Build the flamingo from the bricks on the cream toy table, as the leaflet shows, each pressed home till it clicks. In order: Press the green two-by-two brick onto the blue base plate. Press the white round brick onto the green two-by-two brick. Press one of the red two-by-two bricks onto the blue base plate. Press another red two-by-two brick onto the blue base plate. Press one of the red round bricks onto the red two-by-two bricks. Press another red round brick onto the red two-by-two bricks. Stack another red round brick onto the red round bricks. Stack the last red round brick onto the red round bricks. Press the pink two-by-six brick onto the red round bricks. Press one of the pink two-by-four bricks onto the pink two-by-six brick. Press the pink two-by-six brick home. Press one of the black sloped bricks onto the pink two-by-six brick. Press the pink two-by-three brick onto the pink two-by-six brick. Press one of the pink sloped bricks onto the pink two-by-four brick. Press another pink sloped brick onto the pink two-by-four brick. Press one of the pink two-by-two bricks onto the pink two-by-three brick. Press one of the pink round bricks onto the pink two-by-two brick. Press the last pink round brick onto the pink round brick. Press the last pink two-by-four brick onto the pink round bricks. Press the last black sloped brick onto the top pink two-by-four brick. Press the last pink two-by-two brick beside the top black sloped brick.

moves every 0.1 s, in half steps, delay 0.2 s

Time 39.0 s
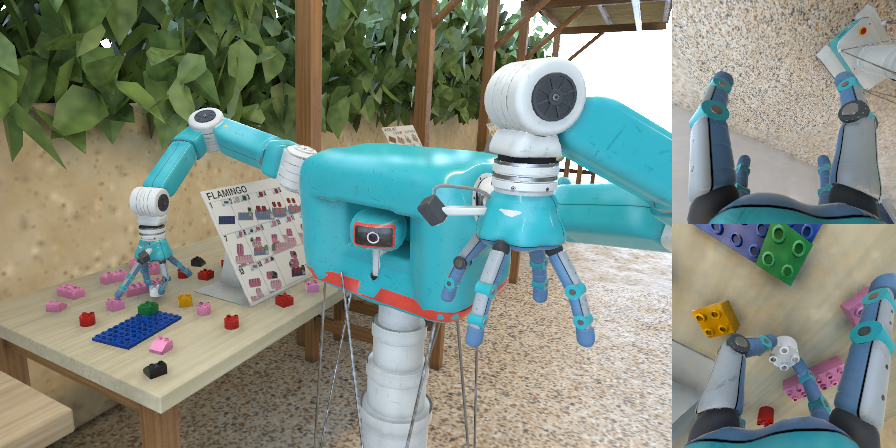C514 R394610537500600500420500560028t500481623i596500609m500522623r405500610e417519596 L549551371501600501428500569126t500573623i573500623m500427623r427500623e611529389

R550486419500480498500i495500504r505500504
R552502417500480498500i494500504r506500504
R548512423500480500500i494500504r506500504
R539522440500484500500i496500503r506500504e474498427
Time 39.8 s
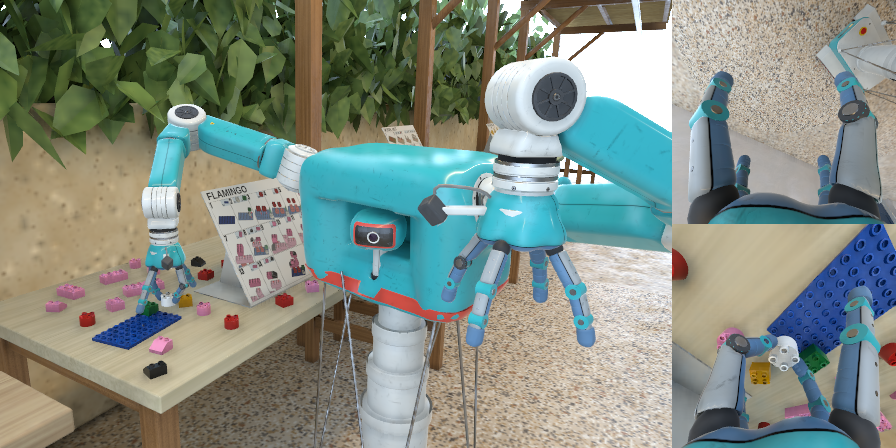C514 R411607511500600500407500538027t500481623i583500619m500521622r418500619e407517574 L549551371501600501428500569126t500573623i573500623m500427623r427500623e611529389

Ri496500502r504500502
R502498500t500512494i497500502m500483492r502500501
R504504500502500500500t500520489i499500500m500472484r500500499
R504512500t500524484i499500500m500466477r499500499
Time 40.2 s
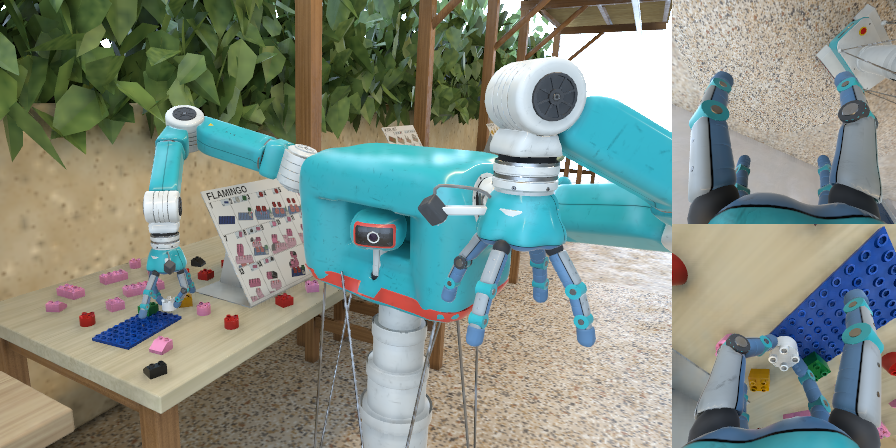C514 R412608510500600499407501537027t500481623i580500620m500521622r422500621e407517573 L549551371501600501428500569126t500573623i573500623m500427623r427500623e611529389

R502514500r501500500
R502514500t500524485i498500501
R502512500m500466477
R500508502
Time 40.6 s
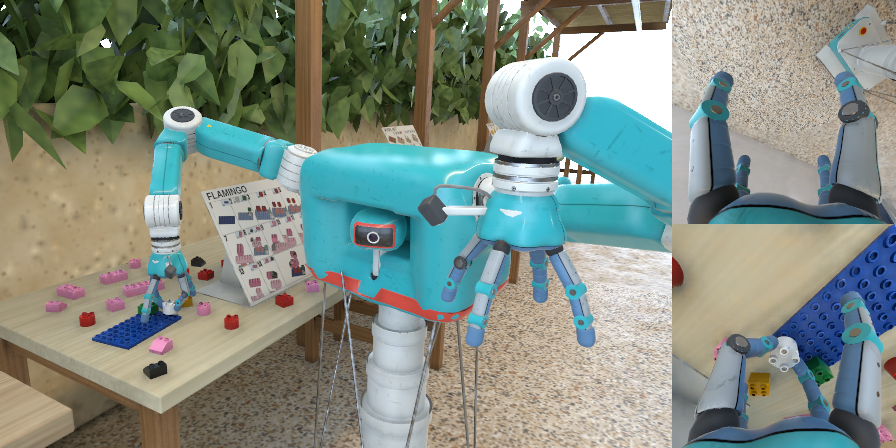C514 R412611510501600500407500537025t500483622i577500621m500521622r423500621e406518571 L549551371501600501428500569126t500573623i573500623m500427623r427500623e611529389

R500502502
hold
hold
R502502502
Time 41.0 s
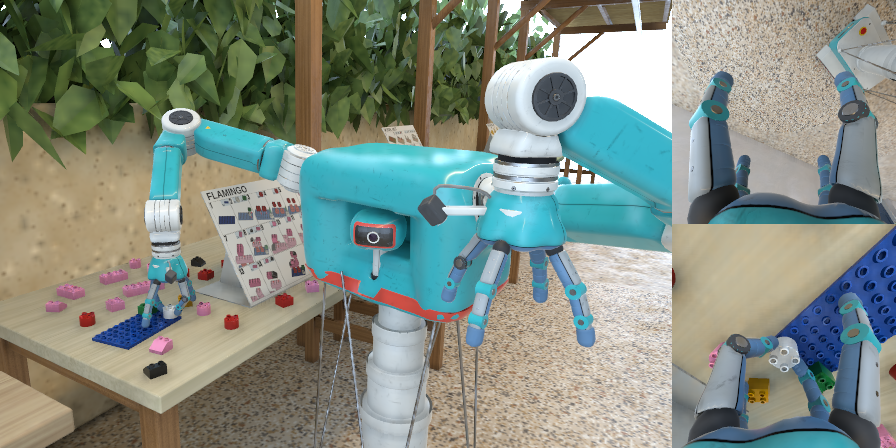C514 R412613510501600500407500537025t500483622i576500622m500521622r424500621e406519570 L549551371501600501428500569126t500573623i573500623m500427623r427500623e611529389

R502506502
R502510502
R502512502
R502512502
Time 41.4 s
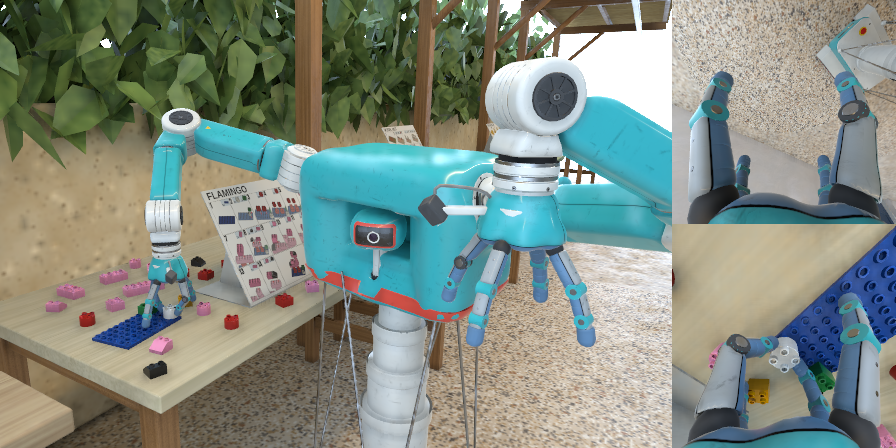C514 R412613510500600500407500537025t500483622i576500622m500521622r424500621e406519570 L549551371501600501428500569126t500573623i573500623m500427623r427500623e611529389

R502510504
R502510502
R502512502
hold
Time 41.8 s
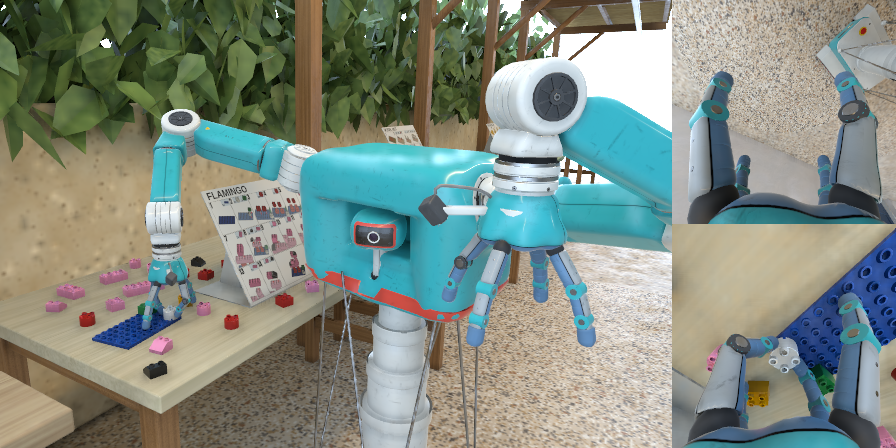C514 R412614510500600500407500537025t500483622i576500622m500521622r424500621e406520570 L549551371501600501428500569126t500573623i573500623m500427623r427500623e611529389

R502512504
hold
hold
R500500502t500512494m500481491
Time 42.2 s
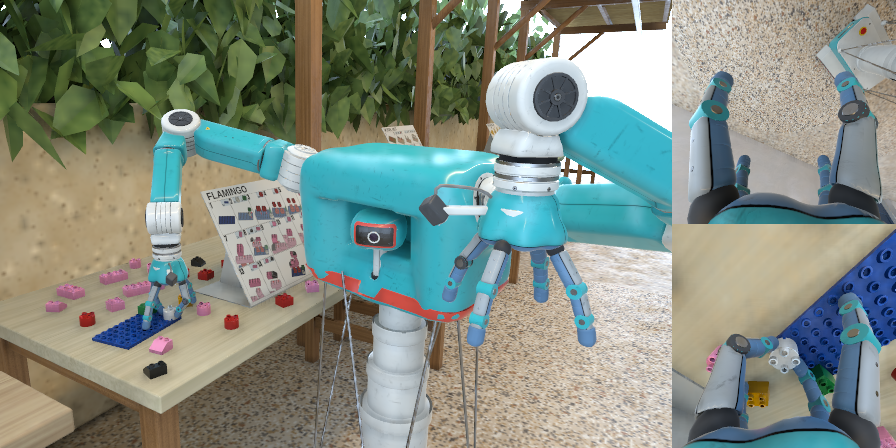C514 R412614509500600500407500537025t500483621i576500622m500521622r424500621e406520570 L549551371501600501428500569126t500573623i573500623m500427623r427500623e611529389

Rt500499500m500499500
R500500502t500499500m500501500
R500496502t500498500m500502500
R500494502t500497500m500503500
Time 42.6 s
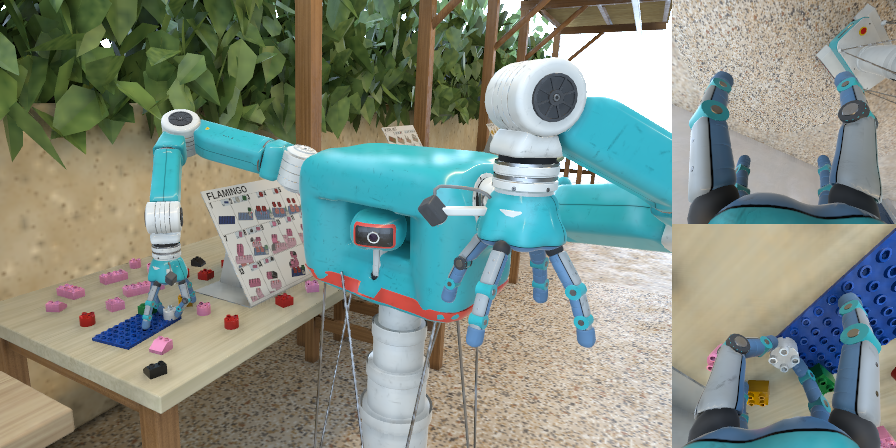C514 R412614510500600500407500537027t500482622i576500622m500521622r424500621e406520570 L549551371501600501428500569126t500573623i573500623m500427623r427500623e611529389

R500488500t500499500i501500499m500499500r499500499
R502470500500498500500t500492500i508500496m500507500r492500496
R506452496500496500500t500492501i513500493r489500494
R519442483500482500500t500493501i514500492m500506501r485500491
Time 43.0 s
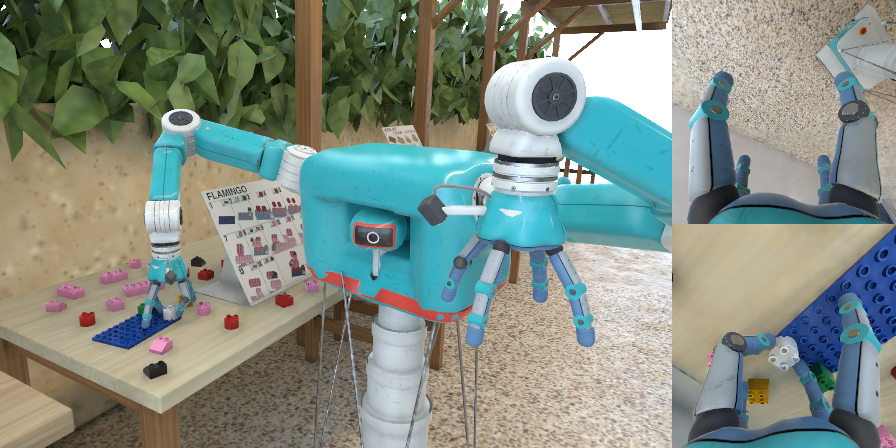C514 R412613510501600500407500537032t500479622i576500622m500524622r424500621e406520570 L549551371501600501428500569126t500573623i573500623m500427623r427500623e611529389

R534438470500464500500t500496501i510500493r490500494
R546434457500452500500i506500495r493500495
R549432451500448500500i503500497m500501500r494500496
R553434447502448500500i503500497e503466450
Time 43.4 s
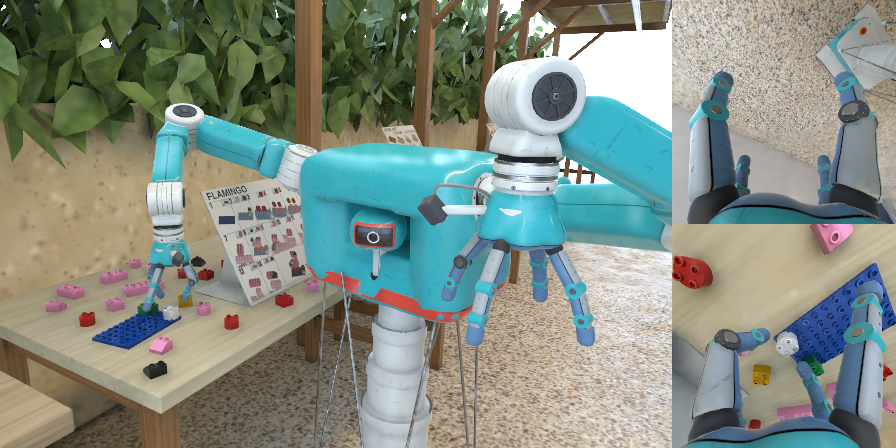C514 R416602506500600500403500523047t500470623i591500613m500530623r410500613e407515571 L549551371501600501428500569126t500573623i573500623m500427623r427500623e611529389

R557436447502448500500i504500497e507464442
R555440449500450500500e509470443
R551448451500454498500i503500498r499500499e509476447
R544466458500460498500i503500497
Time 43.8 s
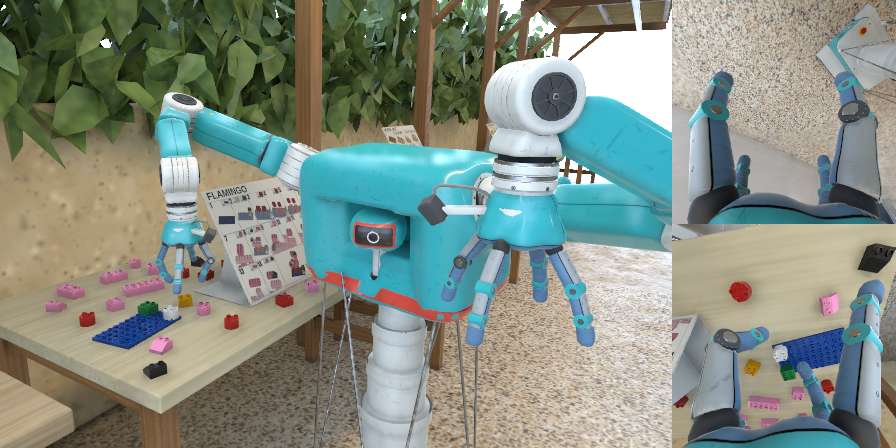C514 R428587495500600501402500483048t500469623i591500613m500531623r405500609e408508560 L549551371501600501428500569126t500573623i573500623m500427623r427500623e611529389

R536484466500468500500i503500497
R521494481500482500500
hold
hold
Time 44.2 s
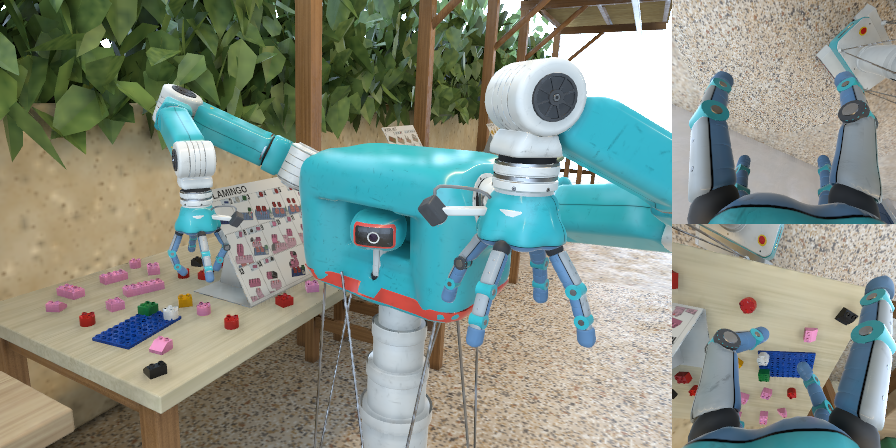C514 R438580485500600501411501454049t500469623i594500610m500531623r404500609e410505549 L549551371501600501428500569126t500573623i573500623m500427623r427500623e611529389

R500500502498500500500
hold
R502498502500500500500
B499500499
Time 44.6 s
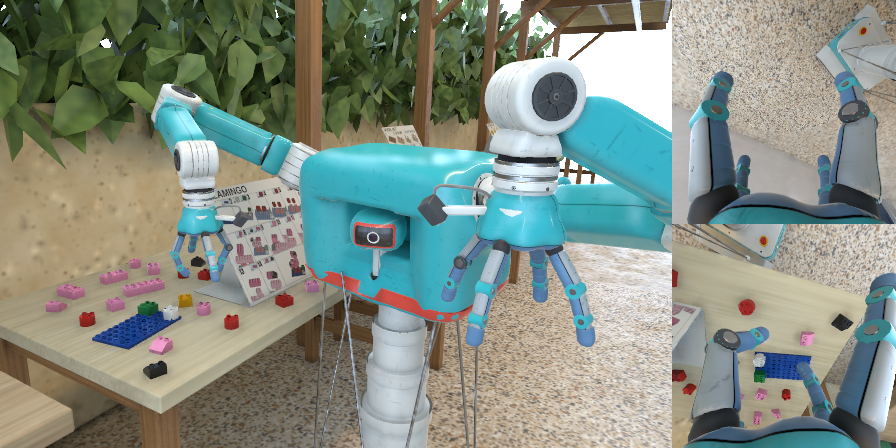C514 R438580485500600501413501451049t500469623i596500608m500531623r404500608e410505548 L549551371501600501428500569126t500573623i573500623m500427623r427500623e611529389

R500496500 B492500495
B479500487
B466501478
R506494508 B455501470
